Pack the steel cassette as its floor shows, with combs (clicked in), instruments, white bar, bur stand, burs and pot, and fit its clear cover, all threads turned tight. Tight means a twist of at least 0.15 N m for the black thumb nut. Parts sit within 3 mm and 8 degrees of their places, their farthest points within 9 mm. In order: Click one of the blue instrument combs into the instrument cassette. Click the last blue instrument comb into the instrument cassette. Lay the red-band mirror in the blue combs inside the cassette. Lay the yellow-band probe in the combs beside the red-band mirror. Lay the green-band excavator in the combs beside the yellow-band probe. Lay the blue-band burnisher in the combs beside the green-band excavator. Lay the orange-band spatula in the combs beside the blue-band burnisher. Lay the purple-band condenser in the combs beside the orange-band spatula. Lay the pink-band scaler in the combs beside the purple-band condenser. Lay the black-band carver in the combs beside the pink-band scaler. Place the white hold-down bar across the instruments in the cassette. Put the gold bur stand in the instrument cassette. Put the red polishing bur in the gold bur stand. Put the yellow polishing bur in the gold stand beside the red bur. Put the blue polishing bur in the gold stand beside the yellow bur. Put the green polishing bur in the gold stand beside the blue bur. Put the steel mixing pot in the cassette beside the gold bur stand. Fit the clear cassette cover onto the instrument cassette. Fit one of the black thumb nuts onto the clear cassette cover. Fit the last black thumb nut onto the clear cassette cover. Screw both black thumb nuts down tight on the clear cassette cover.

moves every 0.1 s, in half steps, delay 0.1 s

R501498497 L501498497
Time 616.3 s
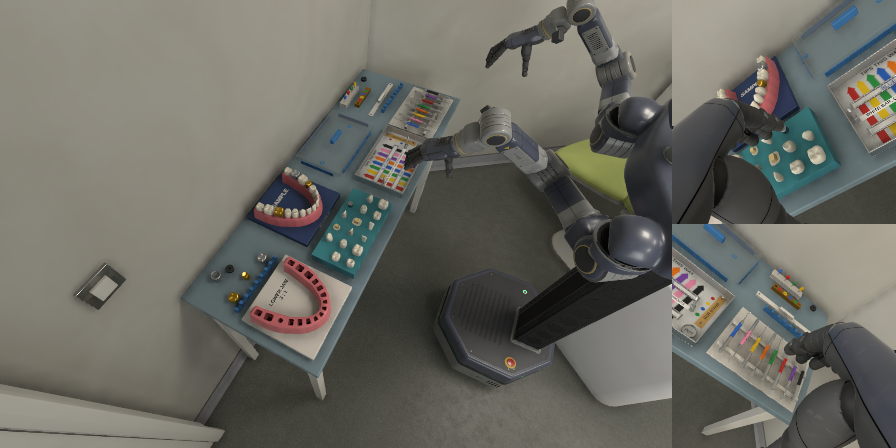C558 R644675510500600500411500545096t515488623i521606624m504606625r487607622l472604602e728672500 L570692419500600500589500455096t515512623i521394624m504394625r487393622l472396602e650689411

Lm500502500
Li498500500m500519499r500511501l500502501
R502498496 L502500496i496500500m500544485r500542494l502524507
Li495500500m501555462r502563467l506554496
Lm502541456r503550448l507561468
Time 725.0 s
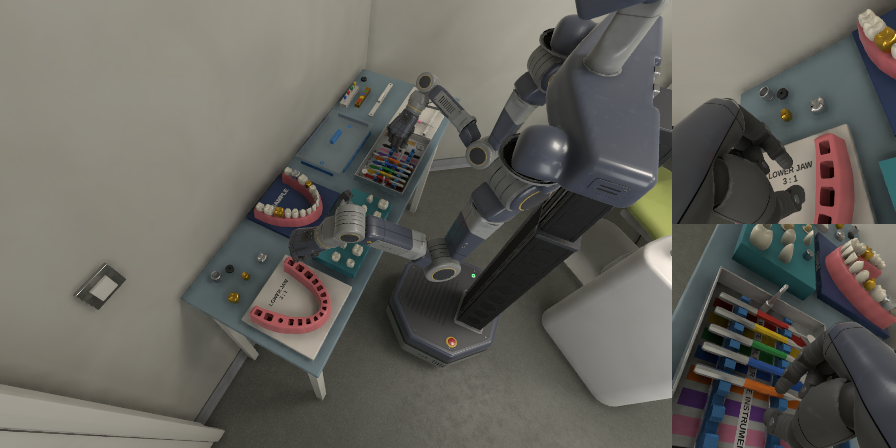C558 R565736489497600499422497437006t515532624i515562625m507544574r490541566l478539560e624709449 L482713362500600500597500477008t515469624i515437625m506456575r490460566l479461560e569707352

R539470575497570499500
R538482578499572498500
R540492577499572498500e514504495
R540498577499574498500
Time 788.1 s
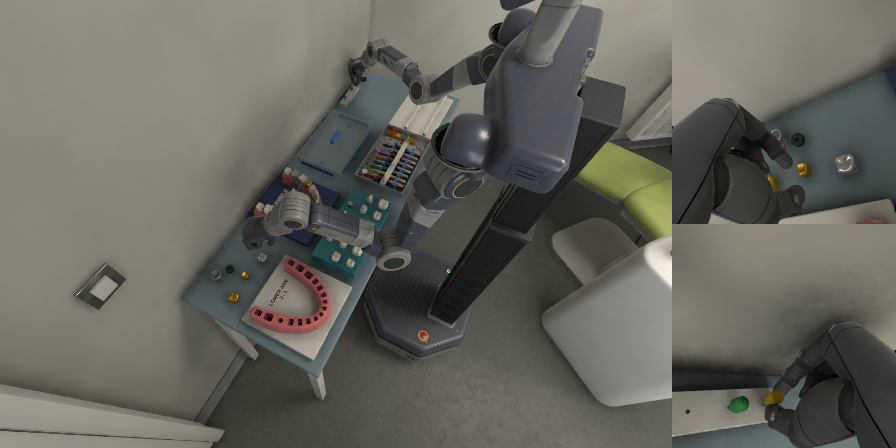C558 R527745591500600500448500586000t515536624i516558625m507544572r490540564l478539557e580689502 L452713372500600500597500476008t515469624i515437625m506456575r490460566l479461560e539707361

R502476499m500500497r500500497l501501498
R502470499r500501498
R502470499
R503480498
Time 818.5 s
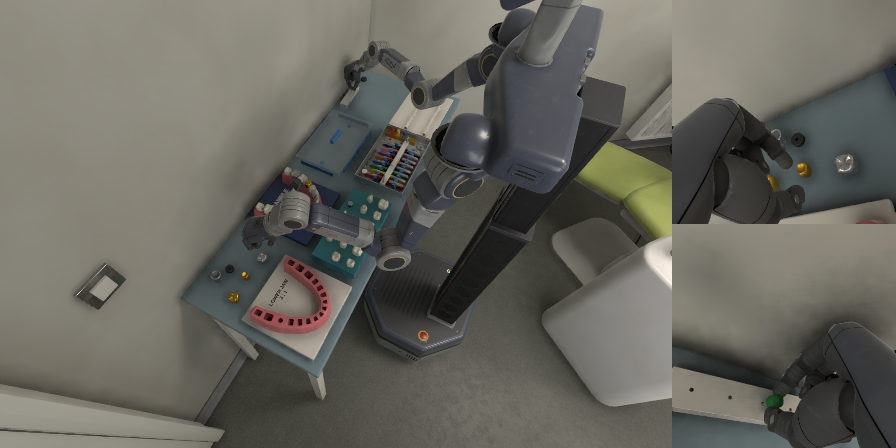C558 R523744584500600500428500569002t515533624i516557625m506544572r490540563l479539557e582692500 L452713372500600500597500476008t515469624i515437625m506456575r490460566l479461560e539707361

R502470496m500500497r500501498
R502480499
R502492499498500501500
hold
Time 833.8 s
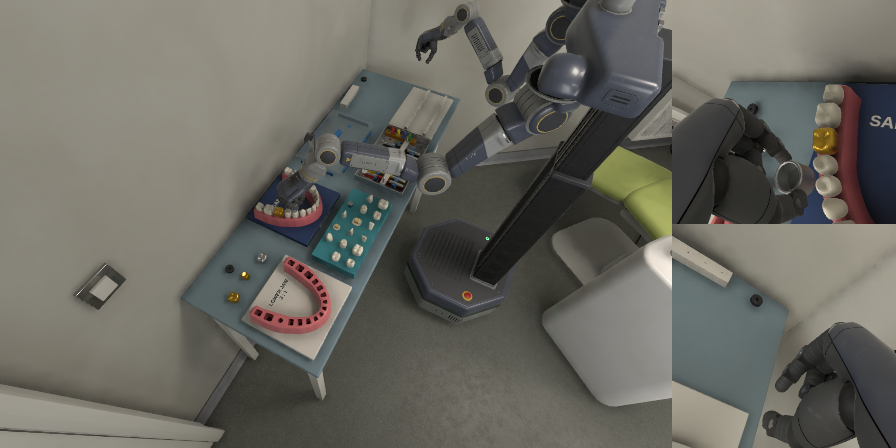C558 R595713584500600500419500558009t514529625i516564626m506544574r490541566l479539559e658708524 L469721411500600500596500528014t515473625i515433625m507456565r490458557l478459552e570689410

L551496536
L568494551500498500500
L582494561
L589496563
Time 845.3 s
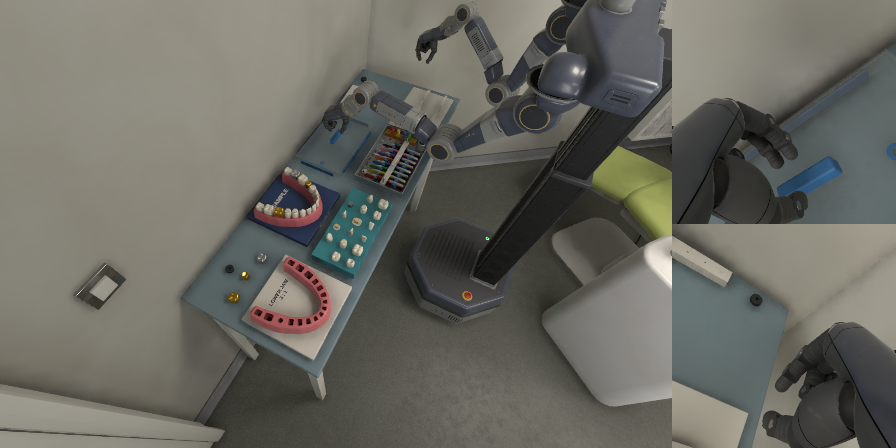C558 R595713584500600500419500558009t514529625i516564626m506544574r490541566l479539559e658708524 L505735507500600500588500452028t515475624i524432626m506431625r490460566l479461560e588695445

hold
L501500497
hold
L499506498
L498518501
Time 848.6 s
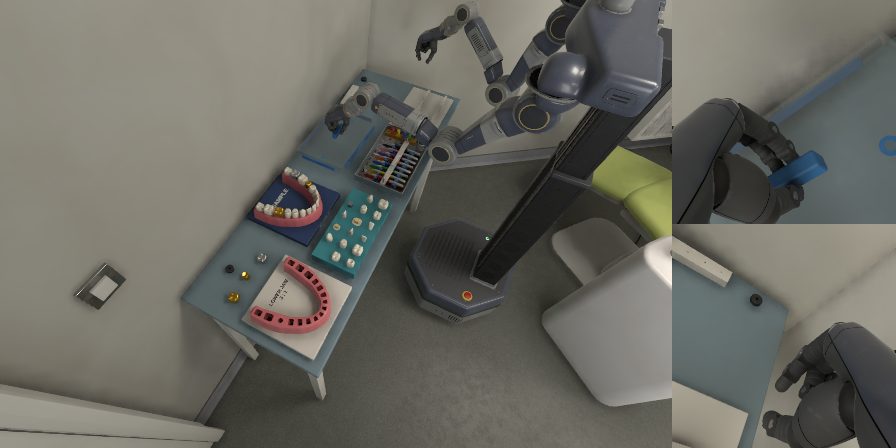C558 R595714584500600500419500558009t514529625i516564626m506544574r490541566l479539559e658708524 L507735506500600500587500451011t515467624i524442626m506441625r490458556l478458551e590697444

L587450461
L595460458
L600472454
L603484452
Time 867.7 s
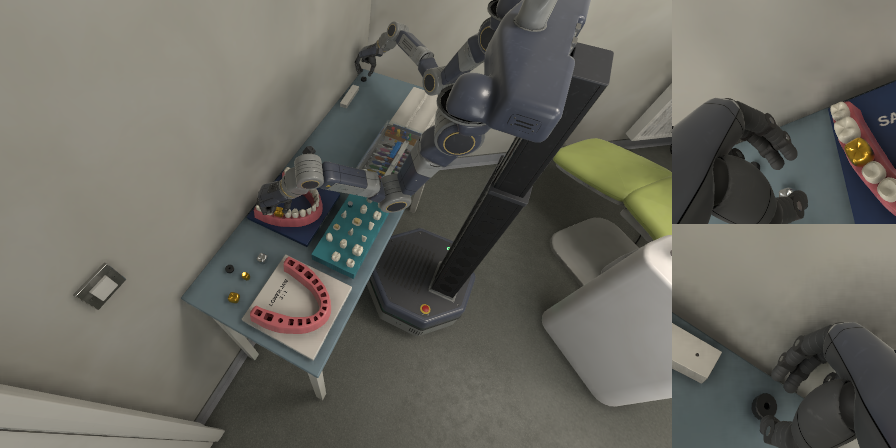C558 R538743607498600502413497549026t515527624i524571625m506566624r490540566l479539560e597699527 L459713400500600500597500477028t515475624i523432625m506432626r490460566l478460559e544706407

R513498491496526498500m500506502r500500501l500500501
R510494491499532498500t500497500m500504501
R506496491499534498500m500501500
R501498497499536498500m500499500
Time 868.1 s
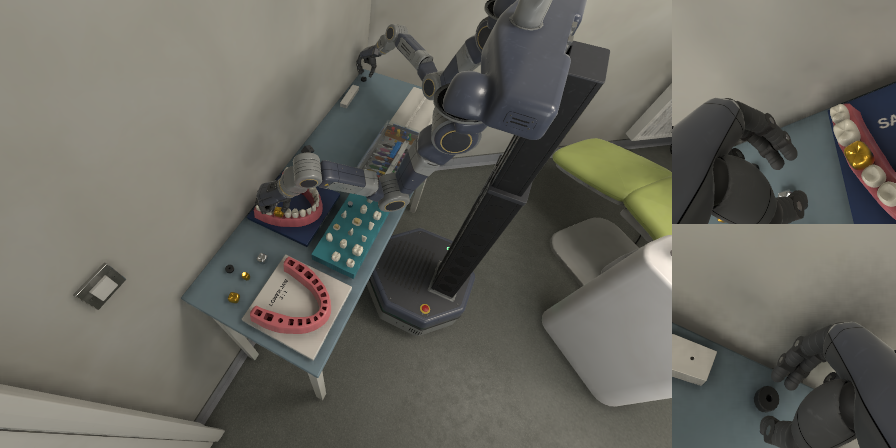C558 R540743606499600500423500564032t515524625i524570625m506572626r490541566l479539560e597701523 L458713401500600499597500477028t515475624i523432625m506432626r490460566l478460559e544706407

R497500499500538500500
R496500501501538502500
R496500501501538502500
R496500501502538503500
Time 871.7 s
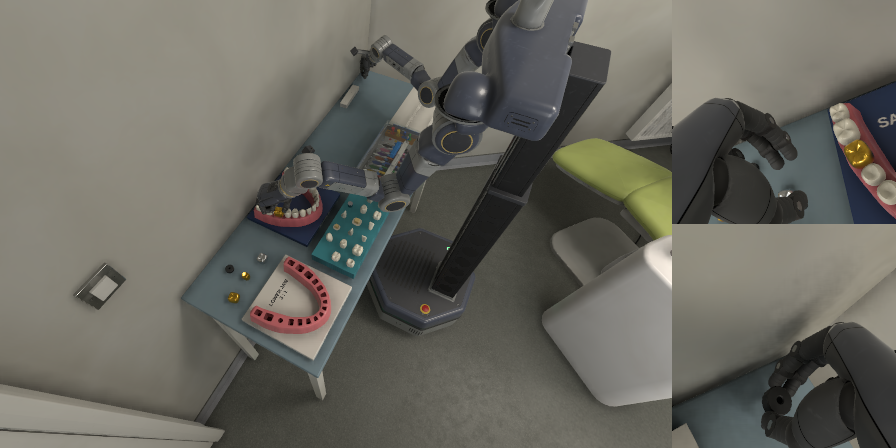C558 R538746609490599506489493599019t515529625i524563625m507563626r490541557l478541553e593702516 L458713400500600500597500477028t515475624i523432625m506432626r490460566l478460559e544706407

Rr500501499l500501499e526500524
Re527500525
Re525498526
Re524496525
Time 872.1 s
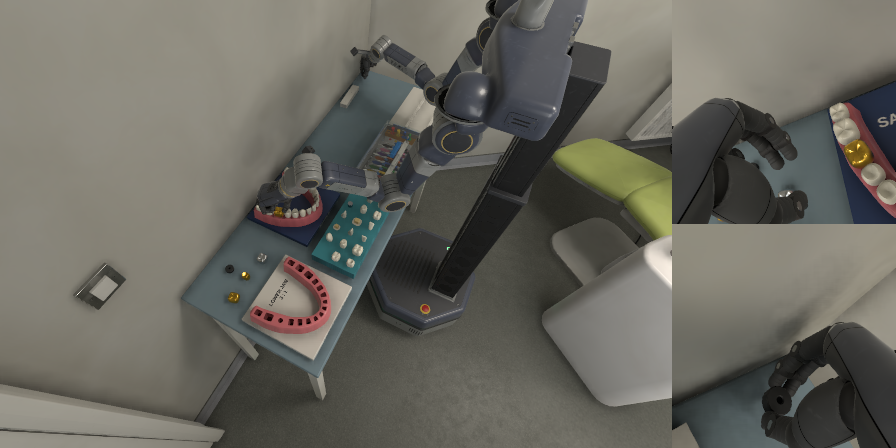C558 R538747609491599506489493599019t515529625i524563625m507563626r490542556l478542551e598703520 L458714400500600500597500477028t515475624i523432625m506432626r490460566l478460559e544706407

Re523494528
Re523492528
Re523490528
Re522490529
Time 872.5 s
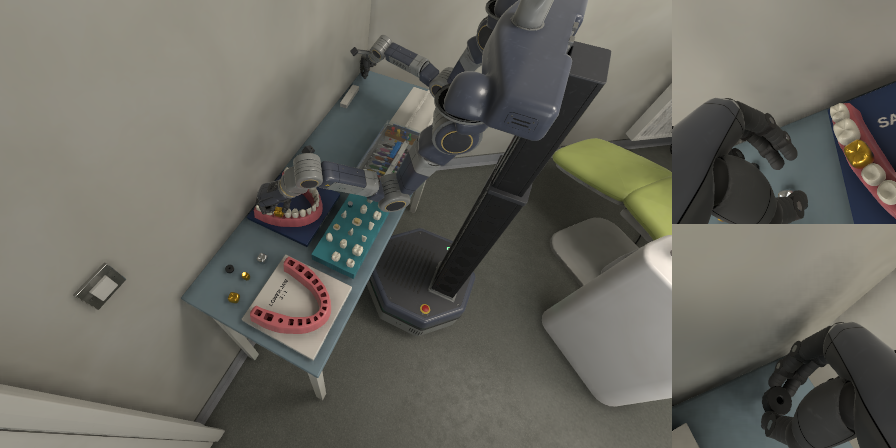C558 R538746609490599506489493599019t515529625i524563625m507563626r490542556l478542551e604702525 L458713400500600500597500477028t515475624i523432625m506432626r490460566l478460559e544706407

Re523488530
Re521486531
Re521482531
Re520480533
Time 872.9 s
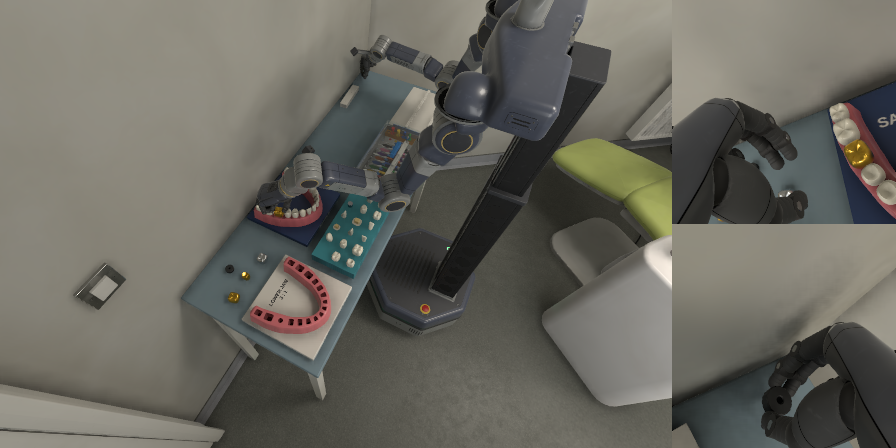C558 R538746609490599506489492599019t515529625i524563625m507563626r490542556l478542551e610699532 L458713401500600500597500477028t515475624i523432625m506432626r490460566l478460559e544706407

Re519478535
Re517476537
Re516474535
Re515470536
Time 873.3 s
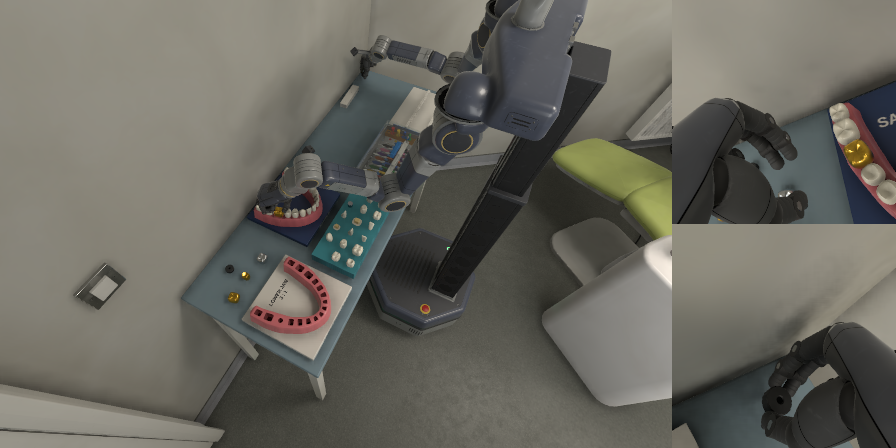C558 R538746609490599506489493599019t515529625i524563625m507563626r490542556l478542551e615695539 L458713401500600500597500477028t515475624i523432625m506432626r490460566l478460559e544706407

R503494491500496500500e518478527
R507490478499486498500e524494508
R512484461501472497500e539510490
R521476438501456494500e559516477
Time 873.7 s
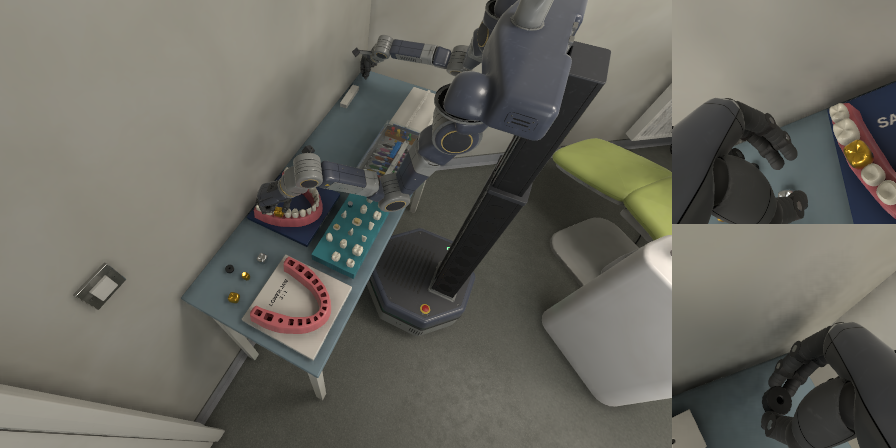C558 R539745606491599505482493598019t515529625i524563625m507563626r490542556l478542551e620691543 L458713401500600500597500477028t515475624i523432625m506432626r490460566l478460559e544706407

R527468419503444493500e575514471
R529466408503434493500e580506472
R532468401502428492500e580494480
R531468399502428492500m499493497r499501499e576478492
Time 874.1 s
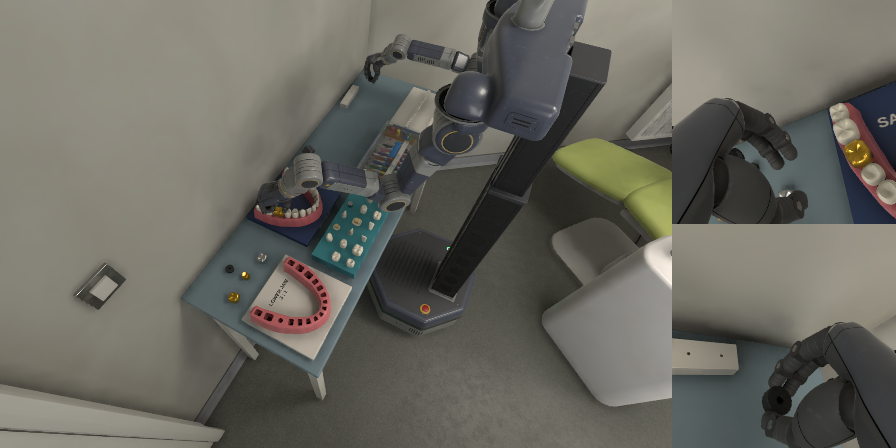C558 R545739588494600504441493581019t515529625i524563625m507563626r490542556l478542551e635694537 L458713400500600500597500477028t515475624i523432625m506432626r490460566l478460559e544706407

R529470401500428493500e575454515
R532476401500428493500e571438527
R534478400497426492500
R534480400497426492500
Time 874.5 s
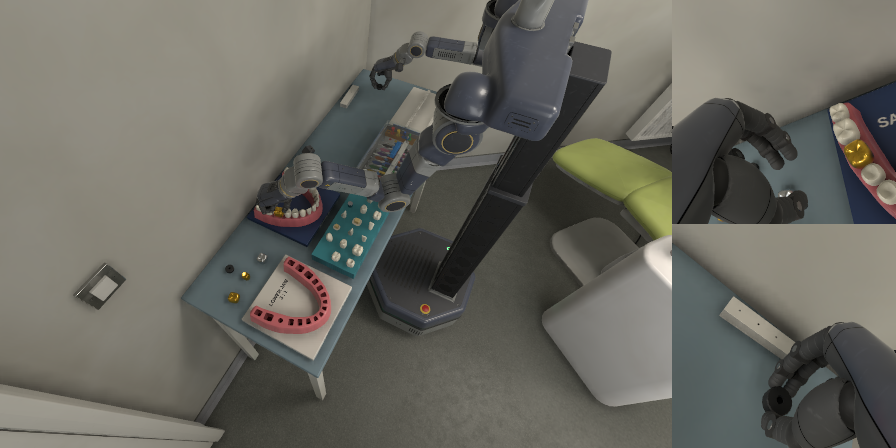C558 R552733566498600503408496538019t515528625i523562625m506563625r490543556l478542551e652686538 L458713401500600500597500477028t515475624i523432625m506432626r490460566l478460559e544706407

R534484400498428494500
R532486401496428493500e518460517
R531488399496428493500e506472515
R531490399495426496500
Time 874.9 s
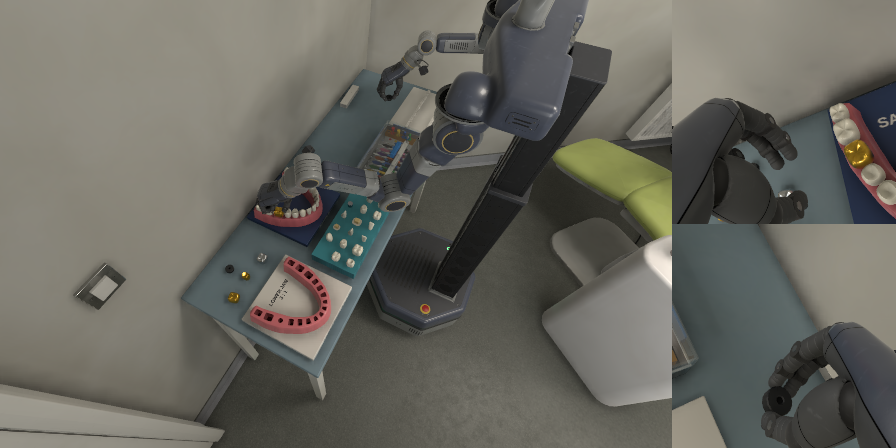C558 R559730544502600501401502485019t515528625i523562625m506563625r490543556l478542551e660674542 L458713401500600500597500477028t515475624i523432625m506432626r490460566l478460559e544706407

R532494401494426494500
R530498402494428494500
R531502399495428496500
R532504401493428497500
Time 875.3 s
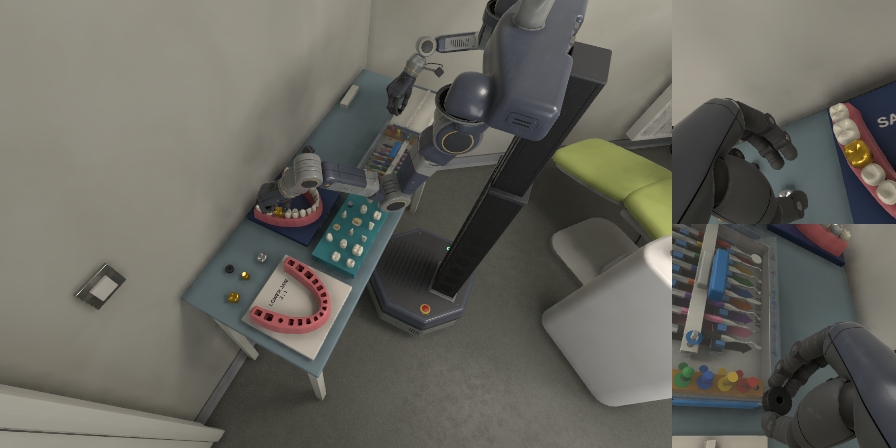C558 R566729522505600499424503435019t515528625i523562625m506563625r490543556l478542551e658670547 L458713401500600500597500477028t515475624i523432625m506432626r490460566l478460559e544706407

R529508411492434496500
R523514424493446497500
R518516444496462498500
R510516469497478499500
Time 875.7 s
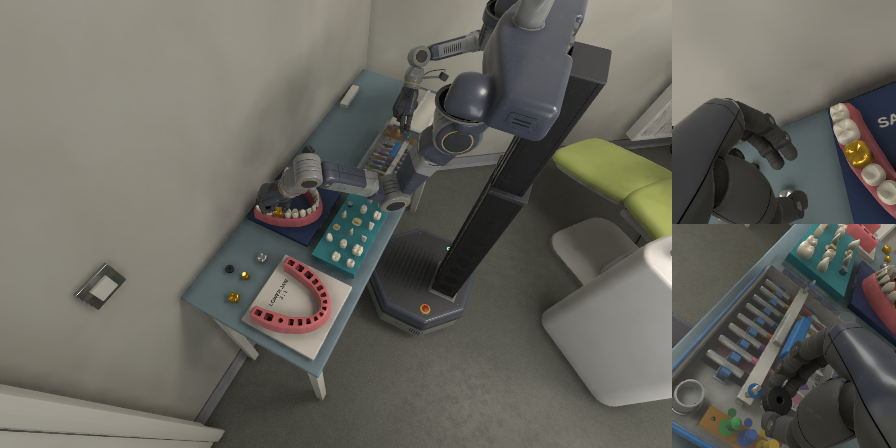C558 R572732504508600498461501408019t515528625i523562625m506563625r490543556l478542551e649671552 L458713401500600500597500477028t515475624i523432625m506432626r490460566l478460559e544706407

R505510487499490498500
R504504495
hold
hold
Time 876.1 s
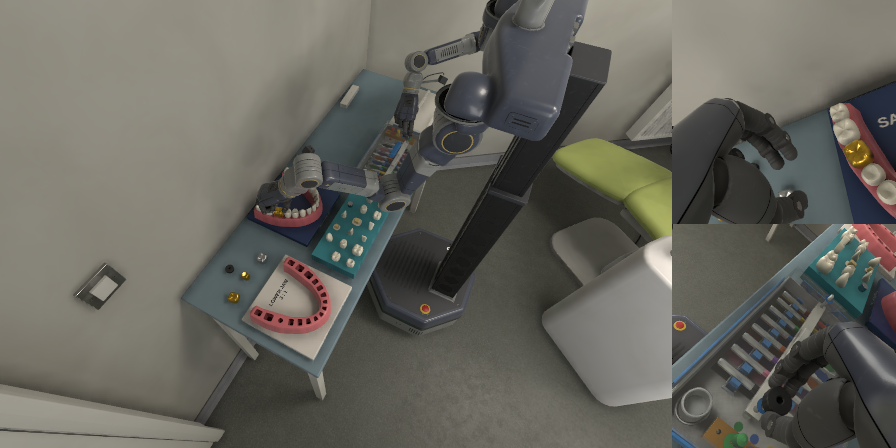C558 R573734501509600498468501405019t515528625i523562625m506563625r490543556l478542551e645672553 L458713401500600500597500477028t515475624i523432625m506432626r490460566l478460559e544706407

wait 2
R502504496t499510497
R502510492499500503500e497502499
R500516493
R501516497
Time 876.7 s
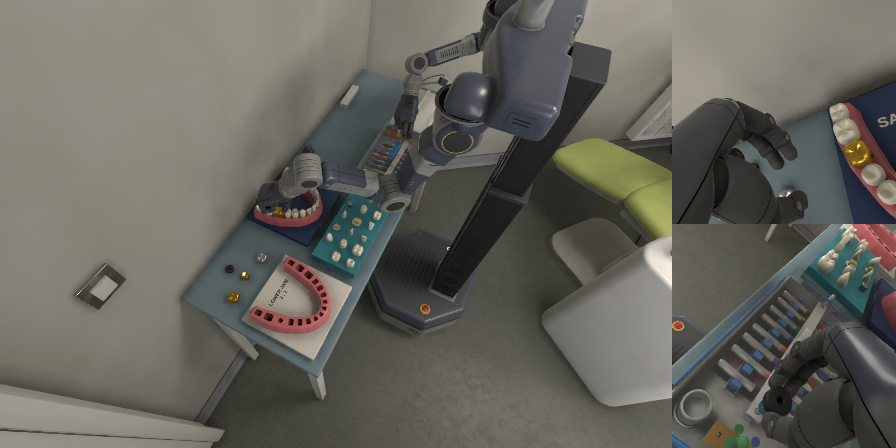C558 R572735500508600497467500405019t515528624i523562625m506563625r490543556l478542551e645673552 L458714401500600500597500477028t515475624i523432625m506432626r490460566l478460559e544706407

R502514496
R502512499
hold
Ri500499500m500495499
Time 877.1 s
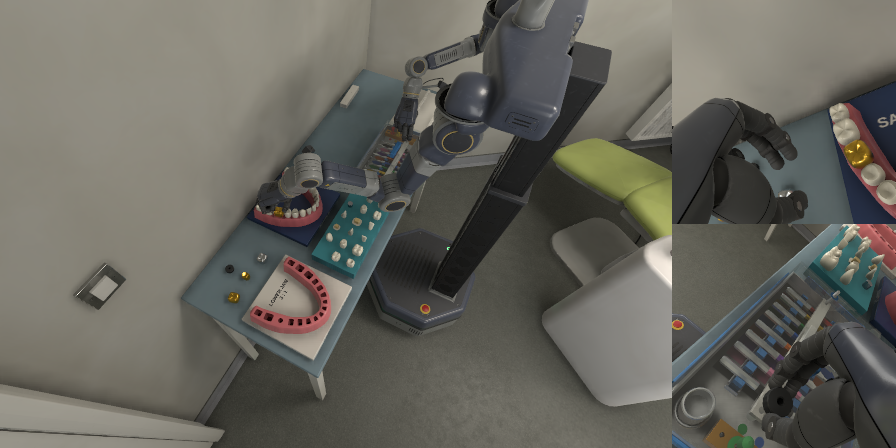C558 R573738500508600497467500405019t515527624i523561625m506562624r490543556l478542551e645674552 L458713401500600500597500477028t515475624i523432625m506432626r490460566l478460559e544706407

hold
hold
R500502500500514500500
R502502499500532500500
R502502499501552502500
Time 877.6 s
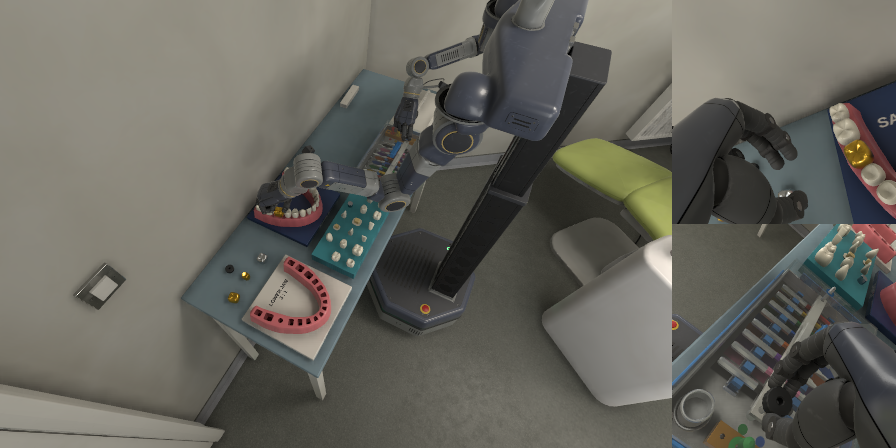C558 R572738500508600496461500408019t515527624i524562625m506562625r490543556l478542551e647674551 L458714401500600500597500477028t515475624i523432625m506432626r490460566l478460559e544706407

R502500499501566502500
R502500499500564500500e555488470
R502500499500550500500t501508498m500496498e533474495
R502500499500528500500t501503500i500499500m500498500e512476507
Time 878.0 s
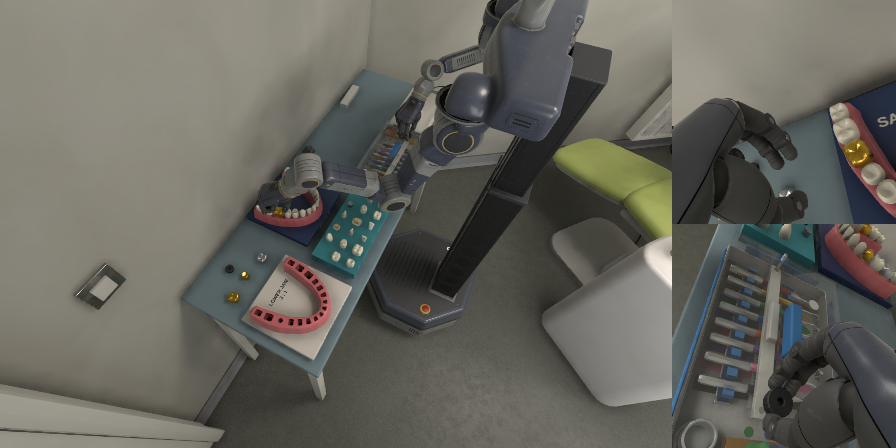C558 R573738500505600494425500434019t514528624i524561625m506562625r490543556l478542551e660673544 L459713400500600500597500477028t515475624i523432625m506432626r490460566l478460559e544706407

R502500499500510500500t501499500i500501500m500501500e500484510
R502500499500502500500t501498500i500502500m500502500e496490508
Rt500497500i500504500m500503500
Rt500496500i500505500m500504500
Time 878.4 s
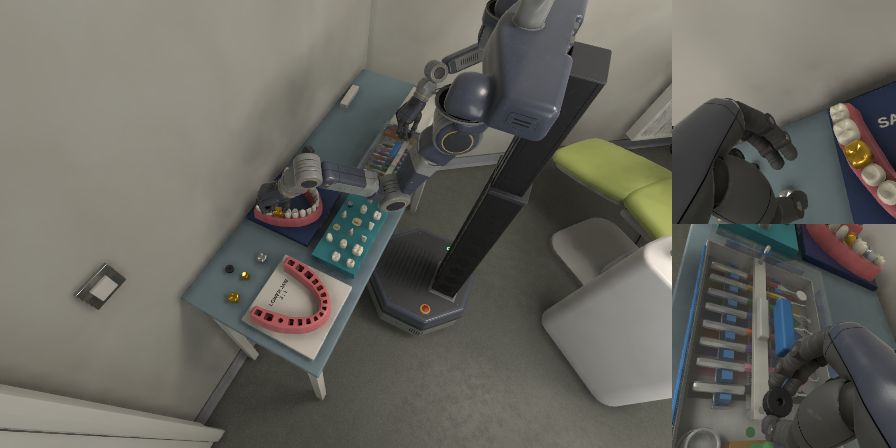C558 R572738500504600493420500440023t514525624i524563625m506564625r490543556l478542551e661669545 L458713401500600500597500477028t515475624i523432625m506432626r490460566l478460559e544706407

Rt500497500i500507500m500506500r500498504l501498502
Rt501499500r500499504l500499503
Rr500498507l501498506
R502498499 L499500498t500505500i500495500m500495499
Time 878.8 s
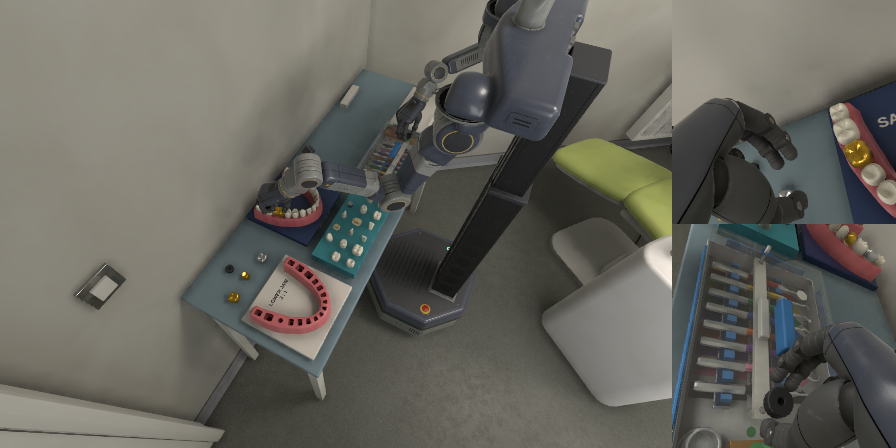C558 R573738500504600493420500440032t514523624i524570625m506570625r490541559l478540554e661669545 L458713400500600500597500477028t515475624i523432625m506432626r490460566l478460559e544706407

R502490499r500500504l500500503e498492508 L491502490500496500500
R501478502500502500500r500500502l500500502e495478518 L479508480500490500500m500495500
R499464513500508500500r500500502e497464521 L459516465500484500500
R496452529502516499500e509462513 L443524452500478500500
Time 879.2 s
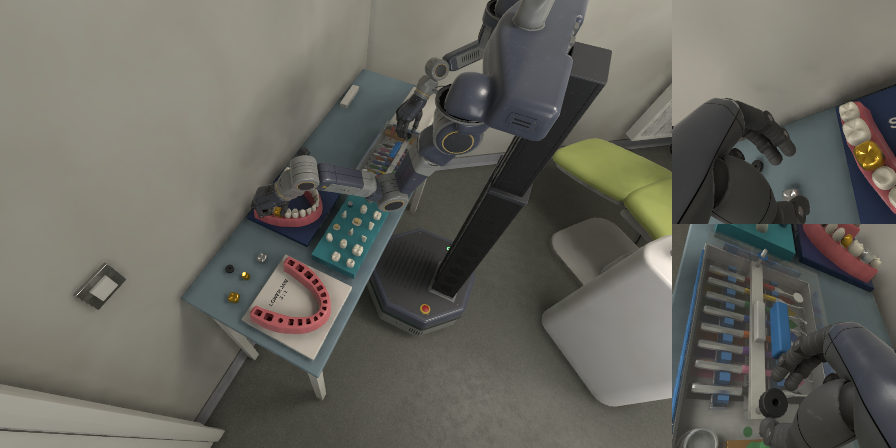C558 R573735501504600493419500441033t515523624i524571625m506571625r490541564l478539558e660667547 L455715398500600500598500482037t515479624i523427625m506427625r490460566l478460559e542706407

R491448554503526501500r500500501l501500501 L431530441501472502500
R488450576504536499500 L426534437501470502500
R487456588503542498500e522462497 L425538435498468501500
R486462597503546498500e513456505 L423542436498468501500
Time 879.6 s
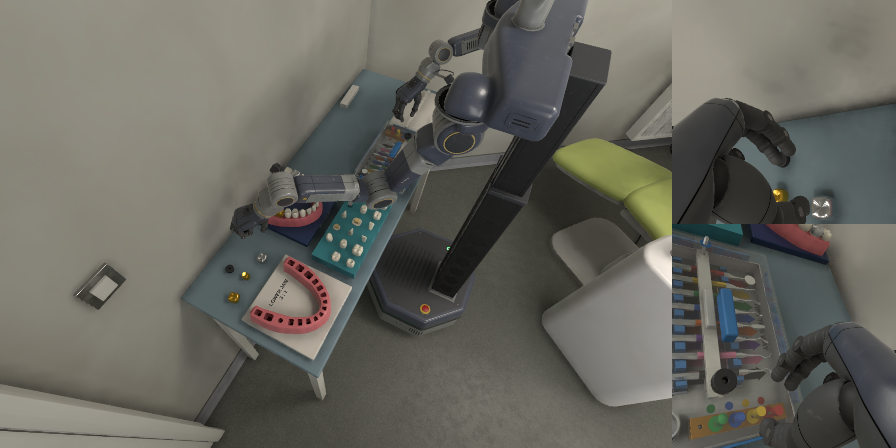C558 R570724515504600495408501461033t515523624i524571625m506571625r490541565l479539559e665659548 L439722385501600501600499502038t515480624i523427625m506427625r490460566l478460559e533702406

R485466602504548499500e513468501 L428552440499472503500
R482468602504550499500e509488499 L435560447499474503500
R483472603504550499500 L449562457498478501500
R485478602506550501500 L463560467498484501500
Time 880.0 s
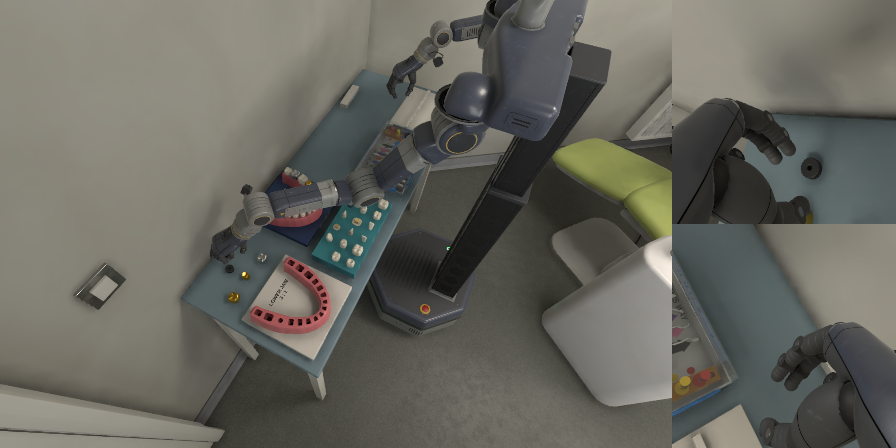C558 R566716537503600496400503497033t515523624i524571625m506571625r490541566l479539559e667652548 L424734373501600501597499523038t515480624i523427625m506426625r490460566l478460559e522694403

R486482604506550501500 L479548480499492503500
R484486605504550499500 L493532490499496503500
R483492608503550501500e472512519 L499514496
R484496605504550502500e467512520
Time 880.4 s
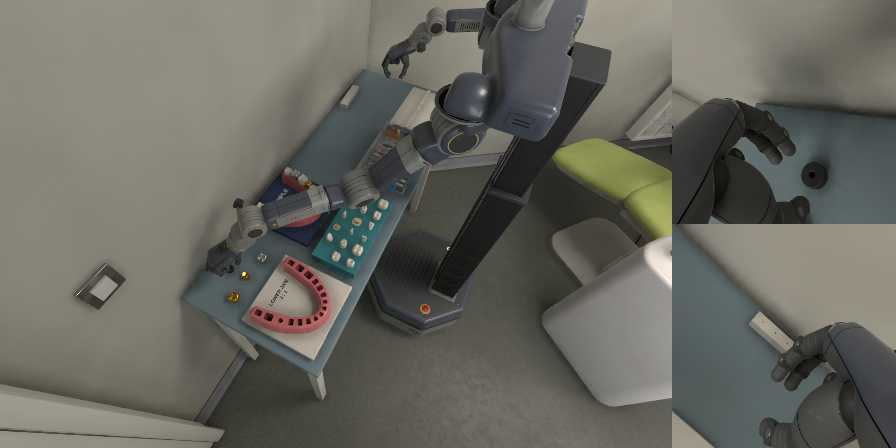C558 R562713561502600498406502535033t515523624i524571625m506571625r490541566l479539559e665655549 L419743369500600500596500529038t515480624i523427625m506426625r490460566l478460559e518691400

R486500597506546501500e463516520
R487504584506542501500e462518519 L503500501
R491504562503530501500
R494502538503518501500
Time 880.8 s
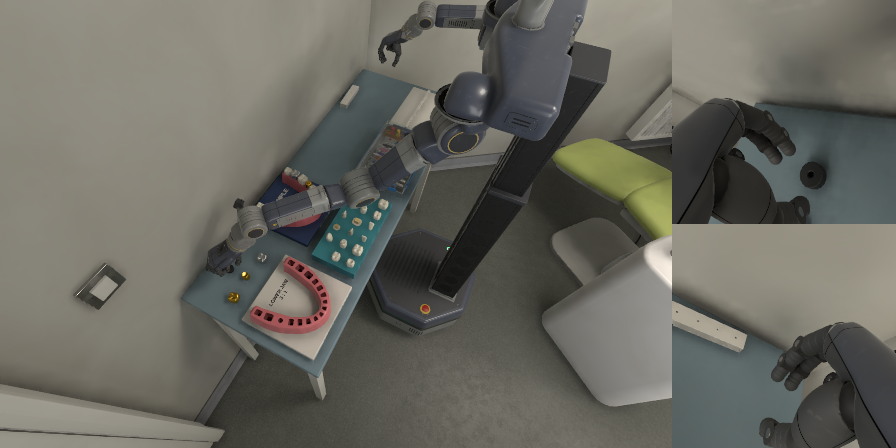C558 R559713581500600500423500564033t515523624i524571625m506571625r490541566l479539559e658657553 L419744369500600500596500529038t515480624i523427625m506426625r490460566l478460559e519691400

R498500518503510501500
hold
R503500498500500500500
hold
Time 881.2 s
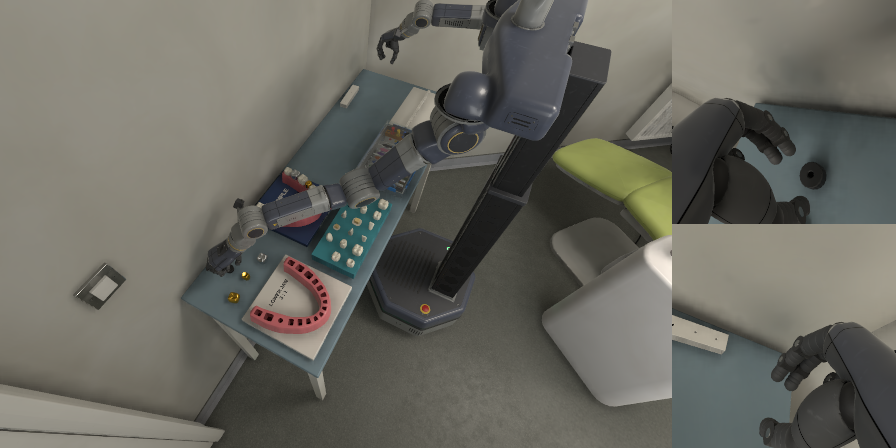C558 R558713585500600501427500569033t515523624i524571625m506571625r490541566l479539559e655659554 L419744369500600500596500529038t515480624i523427625m506426625r490460566l478460559e519691400

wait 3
L502498496
L504496492
hold
hold
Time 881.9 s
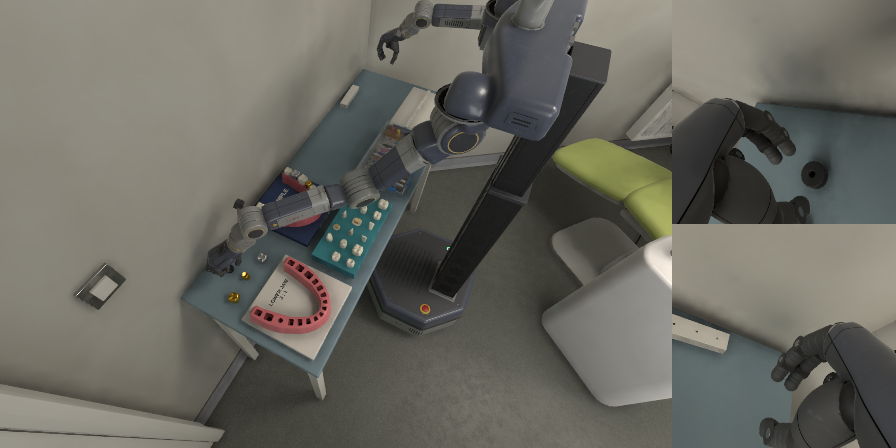C558 R558713585500600500427500569033t515523624i524571625m506571625r490541566l479539559e655659554 L419743369500600500596500529038t515480624i523427625m506426625r490460566l478460559e519691399

hold
L497510507
L492522513
L492534513
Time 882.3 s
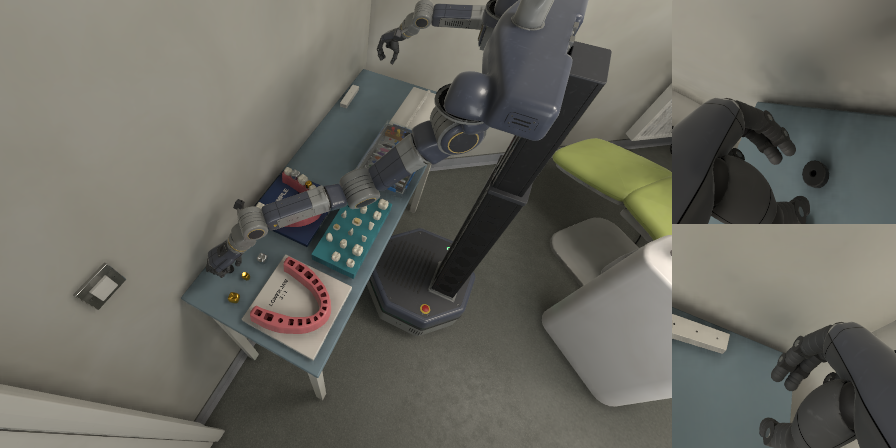C558 R558713585500600500427500569033t515523624i524571625m506571625r490541566l479539559e655659554 L419744369500600500596500529038t515480624i523427625m506426625r490460566l478460559e519691399

L494540506t500496501i500503501m500504500
L498532501m500505500
L502516499t500495500i500504500m500505500
Lt500494500i500506500m500505500
